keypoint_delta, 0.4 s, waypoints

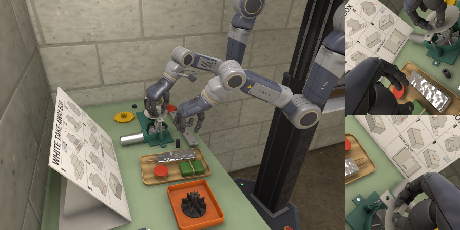R -53 472 820, -4 100 7, -82 0 -57, 14, tips 15 31 124, 22 56 124, 6 65 126, -10 43 56, -22 42 51. L 61 448 666, 0 100 0, 99 0 -15, 28, tips 15 -26 125, 24 -69 126, 6 -69 125, -10 -40 66, -21 -39 60. Base. Camera 601, 0 51 86, 100 -1 0

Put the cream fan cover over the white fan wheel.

R503504498490501492513501508t498517494i500499500m500484494r500499500l500500500 L500500500504500499495500501t500500500i500500500m500500500r500500500l501500499 B500500500
